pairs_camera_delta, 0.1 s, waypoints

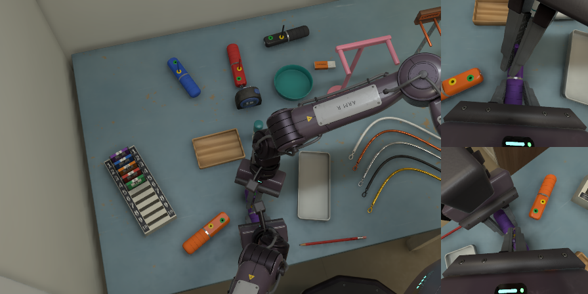R 80 144 1299, -16 74 65, -94 -32 13, 4. L 93 187 1334, -9 -22 97, 99 -15 6, 34. Base. Camera 1326, 0 -37 -93

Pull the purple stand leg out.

R: position x=+0 y=+0 z=+0 rotation rx=-0.5 ry=+0.5 rz=+0.3 grip=-4 | L: position x=+0 y=+0 z=+0 rotation rx=+0.1 ry=-0.1 rz=+0.1 grip=+16 | base forward=+0 left=+0 turn_left=+0.0
